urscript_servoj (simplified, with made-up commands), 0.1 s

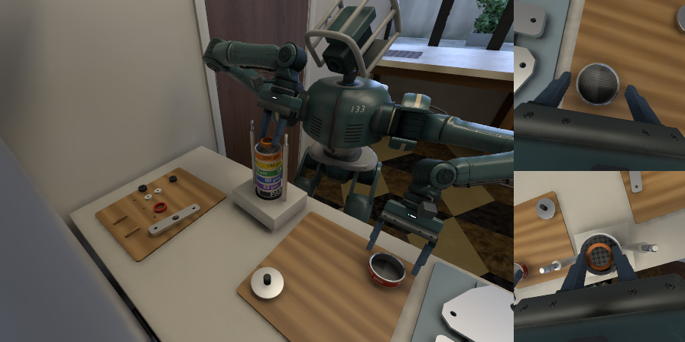R joints 138 33 -98 114 -71 94 94, 390 -116 252, 41 -11 -91, -28 -96 0, 41. L joints 107 69 -104 126 -111 63 51, 477 250 70, 57 -12 -82, -21 -98 0, 87. Torso joints 242. Base. Camera 914 168 573, -69 -43 -59, -50 86 -4
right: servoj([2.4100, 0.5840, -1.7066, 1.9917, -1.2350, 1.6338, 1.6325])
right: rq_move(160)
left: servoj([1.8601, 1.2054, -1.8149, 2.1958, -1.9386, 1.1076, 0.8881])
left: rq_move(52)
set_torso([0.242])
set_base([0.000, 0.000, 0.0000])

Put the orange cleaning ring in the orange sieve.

right: servoj([2.3983, 0.5853, -1.7140, 2.0090, -1.2485, 1.6204, 1.6463])
right: rq_move(175)
left: servoj([1.8414, 1.2038, -1.8215, 2.1955, -1.9616, 1.0940, 0.8975])
left: rq_move(51)
